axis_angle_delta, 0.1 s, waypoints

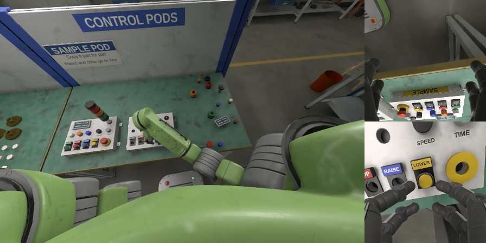R 354 98 92, 0 1 -100, -21 -98 -1, 28, tips 19 -21 146, 18 23 146, -18 18 145, -18 -18 145. L 151 576 124, 31 -9 -95, 28 96 0, 126, tips 18 74 147, 18 -74 147, -18 -74 147, -18 74 147. Base. Head -10 62. Camera 94 -9 771, 46 -8 -88, -18 -98 0

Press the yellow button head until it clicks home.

right position: 0.1 -0.1 -0.1; rotation: -0.58 0.79 0.19 0.1; gripper: 2.2; thumb: 0.0 0.4 0.1; index: 0.0 -0.4 0.0; middle: 0.0 0.0 0.1; ring: 0.0 -0.1 0.1
left position: 0.0 0.0 0.0; rotation: 0.34 0.94 0.02 0.1
base: 0.0 0.0 0.0
head: 0.5 -0.1
